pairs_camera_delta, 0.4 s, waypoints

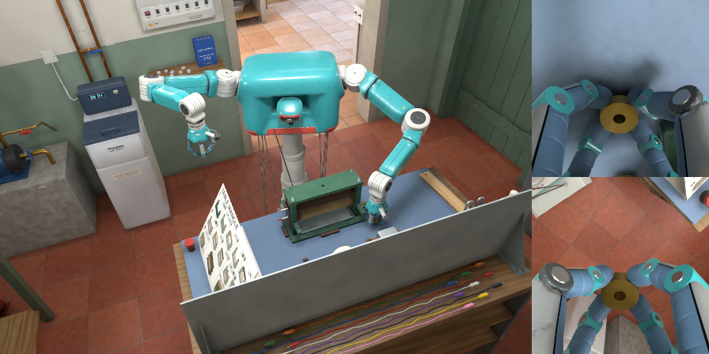R -237 -92 1526, 7 73 68, -97 21 -12, 20, tips 0 -17 122, 16 0 122, 0 17 122, -17 0 122. L 442 178 1633, 8 74 67, -59 58 -56, 21, tips 0 17 122, 18 0 122, 0 -17 122, -16 0 122. Base. Camera 1292, -8 -73 -67

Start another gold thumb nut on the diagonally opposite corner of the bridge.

R: position x=+0 y=+0 z=+0 grip=-15 thumb thumb_x=+0 thumb_y=+13 thumb_z=-6 index index_x=-21 index_y=+2 index_z=-12 middle middle_x=+0 middle_y=-21 middle_z=-12 ring ring_x=+23 ring_y=+2 ring_z=-14 | L: position x=-3 y=-107 z=-108 rotation rx=-0.9 ry=-9.1 rz=-8.7 grip=-15 thumb thumb_x=+0 thumb_y=-14 thumb_z=-8 index index_x=-21 index_y=+0 index_z=-12 middle middle_x=+0 middle_y=+21 middle_z=-12 ring ring_x=+21 ring_y=+0 ring_z=-12 | base forward=+0 left=+0 turn_left=+0.0
